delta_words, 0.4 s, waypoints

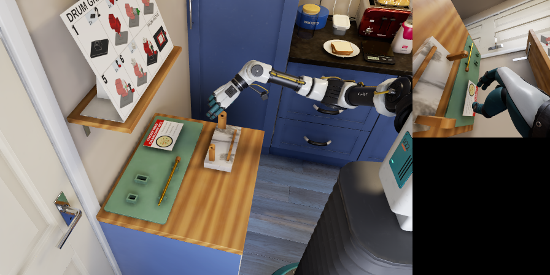R 29 819 981, -54 82 18, -49 -14 -86, 37, tips 15 21 124, 24 72 125, 7 73 125, -10 40 66, -21 39 60. Base. Camera 979, 0 70 72, 100 0 0

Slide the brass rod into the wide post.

R left 67 down 36 near 81 tipnear 14 cw 25 open 1t500500500i500500500m500500500r500500500l500500500 B500500500
